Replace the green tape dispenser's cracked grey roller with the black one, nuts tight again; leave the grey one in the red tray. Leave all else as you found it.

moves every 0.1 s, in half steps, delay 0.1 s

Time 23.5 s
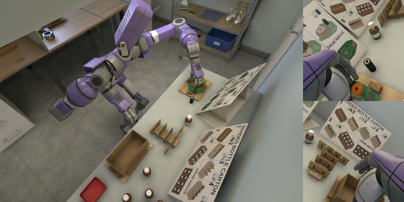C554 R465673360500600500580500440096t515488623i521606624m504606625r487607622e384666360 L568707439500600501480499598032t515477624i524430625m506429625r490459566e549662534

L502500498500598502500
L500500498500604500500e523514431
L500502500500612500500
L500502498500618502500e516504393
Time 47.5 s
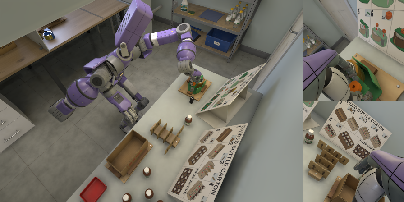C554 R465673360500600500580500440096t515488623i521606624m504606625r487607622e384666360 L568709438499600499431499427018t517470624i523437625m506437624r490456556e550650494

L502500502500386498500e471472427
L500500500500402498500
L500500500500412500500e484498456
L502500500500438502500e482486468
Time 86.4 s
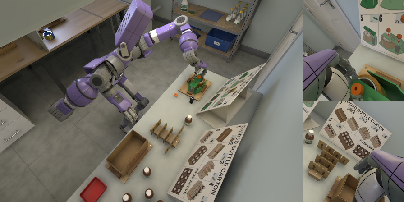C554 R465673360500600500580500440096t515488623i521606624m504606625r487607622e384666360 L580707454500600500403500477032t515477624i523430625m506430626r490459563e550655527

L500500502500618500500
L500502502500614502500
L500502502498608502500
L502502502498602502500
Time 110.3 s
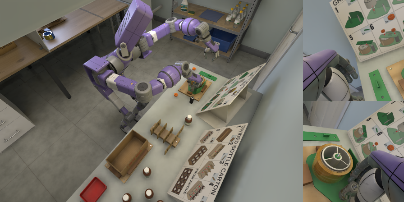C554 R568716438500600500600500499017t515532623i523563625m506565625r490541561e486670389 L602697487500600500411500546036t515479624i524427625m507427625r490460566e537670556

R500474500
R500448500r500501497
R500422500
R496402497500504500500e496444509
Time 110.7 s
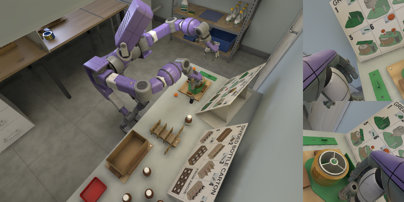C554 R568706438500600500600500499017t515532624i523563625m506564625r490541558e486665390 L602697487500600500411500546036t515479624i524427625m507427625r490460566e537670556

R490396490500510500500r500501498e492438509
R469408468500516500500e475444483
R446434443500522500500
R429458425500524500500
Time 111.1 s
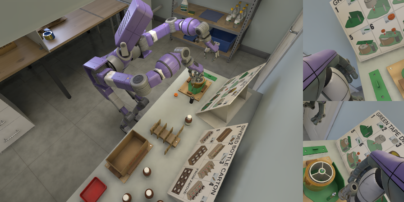C554 R562687432500600500599500489017t515532624i523563625m506564625r490542556e481654386 L603697487500600500411500546036t515479624i524427625m507427625r490460566e537669556

R422478420500524502500
R420492418500524502500e432492432
R422498418500524502500e428492438
R420502416500526502500e424496441
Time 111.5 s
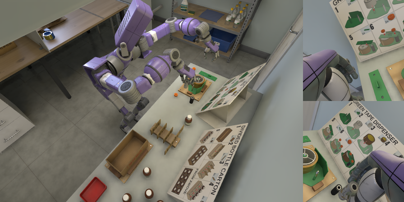C554 R546684415501600500596500472017t515532624i523563625m506564625r490542556e467652372 L602697487500600500411500546036t515479624i524427625m507427625r490460566e537670556

R420500416500526502500
R420502416500524502500
R420502418500524502500
R420502418500524502500e414510459
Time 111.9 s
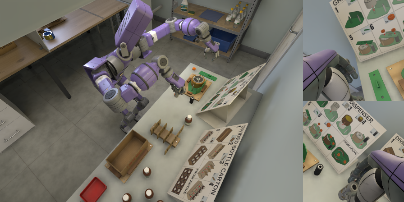C554 R529684398501600500589499455017t515532624i523563625m506564625r490542556e450654361 L602697487500600500411500546036t515479624i524427625m507427625r490460566e537670556

R418502415500526502500e409504466
R420502418500526502500
R422500420500524502500
R420500416500524502500
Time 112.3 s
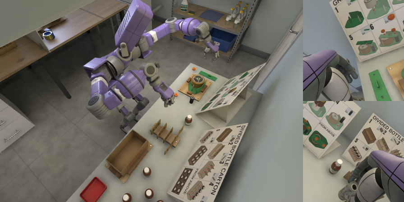C554 R512684380500600500579500439017t515532624i523563625m506564625r490542556e431656355 L602697487500600500411500546036t515479624i524427625m507427625r490460566e537670556

R420500418500524502500
R418500415500524500500e409518495
R420500418500524500500e410514501 Le496492499
R422500418500524502500
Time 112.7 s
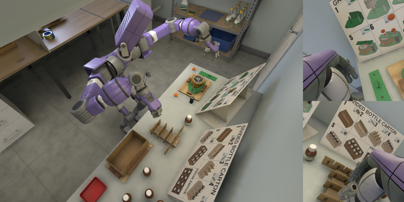C554 R496684363501600500568500427017t515532624i523563625m506564625r490542556e412660353 L602697487500600500411500546036t515479624i524427625m507427625r490460566e537669556

R422500418500526502500
R422500418500526500500t500514496m500492497r500501500
R420500418500524500500
R418500415500524502500
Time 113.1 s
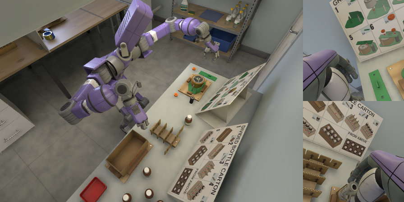C554 R479684345501600500553500415017t515532624i523563625m506564625r490543556e396665355 L602697487500600500411500546036t515479624i524427625m507427625r490460566e537669556

R422500418498524502500
R422500418498524502500
R422500420500524500500
R422500418500526500500
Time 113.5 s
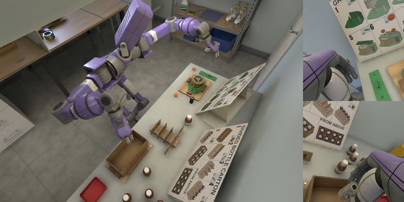C554 R463685328500600500538500407017t515532624i523563625m506564625r490543556e385669359 L602697487500600500411500546036t515479624i524427625m507427625r490460566e537669556

R422500420500524500500
R420500418498526502500
R422500418498524502500
R422500416498524500500
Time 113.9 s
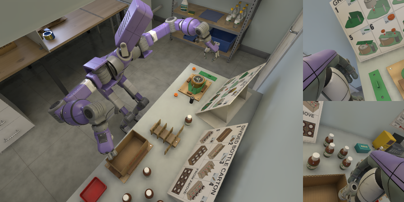C554 R446684311500600500521500402017t515532624i523563625m506564625r490543556e380671362 L602697487500600500411500546036t515479624i524427625m507427625r490460566e537669556

R420500418500526500500
R420500418500526500500
R427500423498522502500
R437500433498520502500
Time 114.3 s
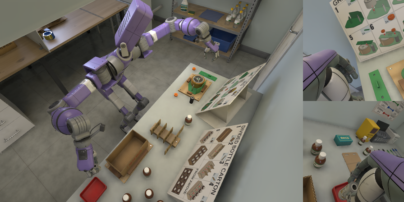C554 R430685293500600501503501400017t515532624i523563625m506564625r490543556e379671362 L602697487500600500411500546036t515479624i524427625m507427625r490460566e537669556

R453500448498516502500
R473498470
hold
Rt502514495
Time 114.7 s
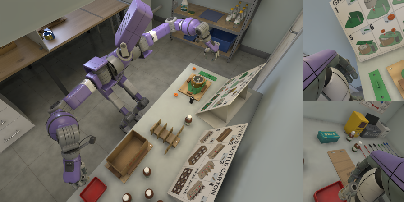C554 R423685286500600500496500400017t515532624i523563625m506564625r490543556e381671362 L602697487500600500411500546036t515479624i524427625m507427625r490460566e537669556

hold
R500506498
R498530489
R498558479
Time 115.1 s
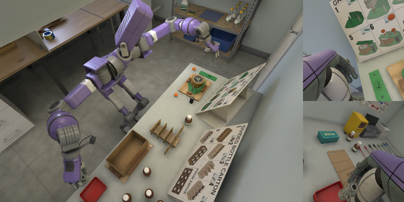C554 R423687285500600500496500400017t515532623i523563625m506564625r490543556e380672362 L602697487500600500411500546036t515479624i524427625m507427625r490460566e537669556

R495582473
R495594471
R496596477
R497590485
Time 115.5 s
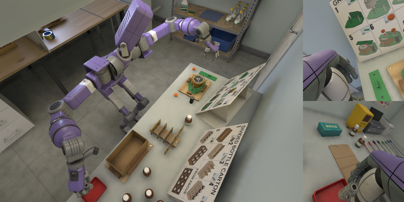C554 R422705280499600500496500400017t515532623i523563625m506564625r490543556e378674363 L602697487500600500411500546036t515479624i524427625m507427625r490460566e537669556

R497576493
R498556498
R500536500
R500522500
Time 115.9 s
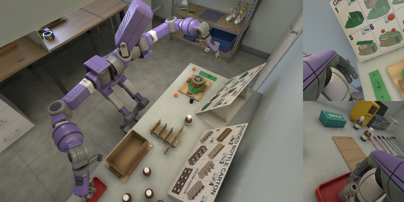C554 R422718279499600500496500400017t515532623i523563625m506564625r490543556e377675364 L602697487500600500411500546036t515479624i524427625m507427625r490460566e537669556

R500510500
hold
hold
R500502500t501507498i499496499m500496498 L488502475500502500500t500502501i500499501m500498501
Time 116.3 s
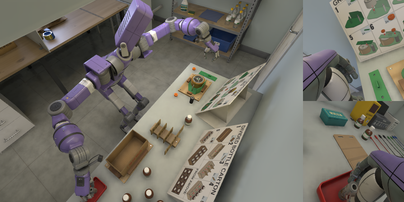C554 R422719279500600500496500400017t515532623i523563625m506564625r490543556e377675364 L602697487500600500411500546036t515479624i524427625m507427625r490460566e537669556

Rt500499500i500499500m500499500 L473504450500504502500
Ri500501500m500501500 L460506423500506502500t500501500
R500502498t500499500i500502500m500502500 L452506411500506500500
Rt500499500i500503500m500503500 L447506402500508500500
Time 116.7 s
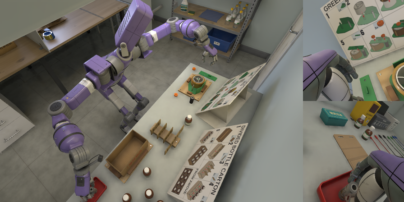C554 R422719279500600500496500400020t515529624i523564625m506566625r490543556e377675364 L595698473499600500413500549039t515480624i524426626m507426626r490460566e541667551

R500500500t500498500i500503500m500503500 L449506403500508500500e528476448
R500484500t500492500i500508500m500507500r500498504 L451506403500508500500
R500466500t500492500r500499505 L449506403500506500500
R500440500m500505500r500499505 L449508403500506500500
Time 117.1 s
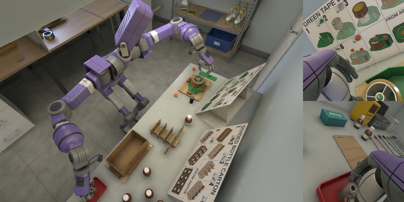C554 R422716279500600500496500400034t515523624i523572625m506572625r490542559e377675364 L585699453500600500416499554039t515480624i524426626m507426626r490460566e547663539

R500418502t500497500r500499505 L447508402500508500500
R500404512t500498501r500499504 L447506402498508500500e521480423
R497406524r500499504 L449506405498508500500e515476419
R493418546i500501500 L451506405500508500500
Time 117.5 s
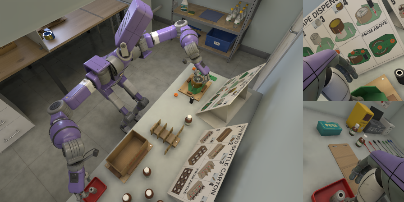C554 R421698281500600500496499400039t515520624i523573625m506574625r490541565e378673363 L574701432500600500419500558039t515480624i524426626m507426626r490460566e552659523

R490434563 L451508407500506502500
R489460567 L456506420498506500500
R491482559 L467504439498504500500
R495496536 L482502466
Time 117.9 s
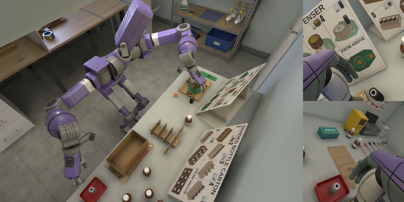C554 R419688294500600499496499400040t515520625i523574625m506574625r490540566e372673367 L565702416500600500421500562039t515480624i524426626m507426626r490460566e553657507

L494500487
L500500498500502500500
L500500500
hold
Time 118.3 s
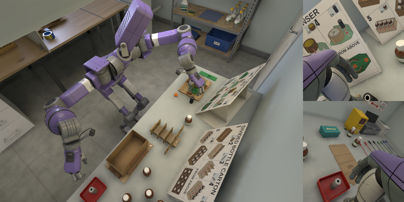C554 R419688295500600500496500400040t515520625i523574625m506574625r490540566e371673368 L564702414499600500422499562039t515480624i524426626m507426626r490460566e553657505

L500506502t500499500i500501499m500501499
L499534504e503510507
Re498504498 L499564506e507520507
L501576504500498498500
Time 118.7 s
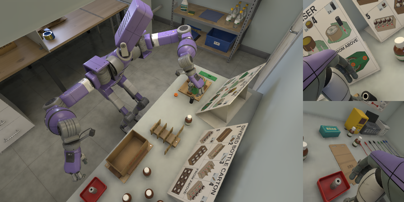C554 R419688295500600500496500400040t515520625i523574625m506574625r490540566e371673368 L564709415499600500422499562037t515479624i524427625m507427625r490460566e554659506

L500568502
L500548500498500500500
L500528500
L500512500
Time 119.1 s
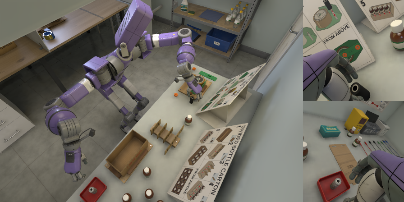C554 R419688295500600500496500400040t515520625i523574625m506574625r490540566e371673367 L564719415500600500421500562037t515479624i524427625m507427625r490460566e555665506

hold
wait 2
Lt500495500i500504500m500505500
Lt500490500i500510500m500510500
Lt500489500i500510500m500511500
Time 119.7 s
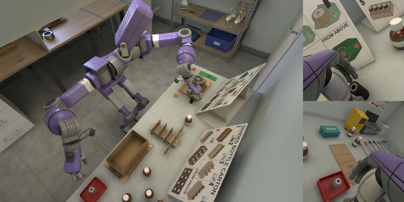C554 R419688295500600500496500400040t515520625i523574625m506574625r490540566e371673367 L564720415500600500421500562032t515477624i524429625m507429625r490460566e555665506

Lt500499500i500499500m499500500
Lt500494498i499501499m499502499r500500499
Lt501487496i499504499m499505498r500500497
Lt501484495i499508498m500508497
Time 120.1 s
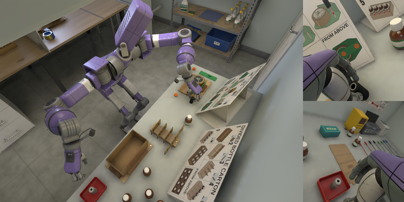C554 R419688295500600500496500400040t515520625i523574625m506574625r490540566e371673367 L564720415500600500421500562020t515470624i523434624m506434625r490460565e555665506

Lt501486496m500508497r500500497
L500496500r500500497
L500486500
L500466500502500500500r500500497
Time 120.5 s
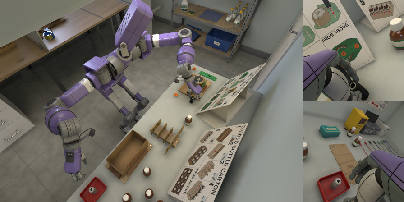C554 R419688295500600500496500400040t515520625i523574625m506574625r490540566e371673367 L564720415500600500421500562017t516468623i523436624m506435625r490459561e555665506

L500444500e494470499
L500424500r500499497e492460499
L502408502500498500500e491456504
L503410519500492500500e491460517
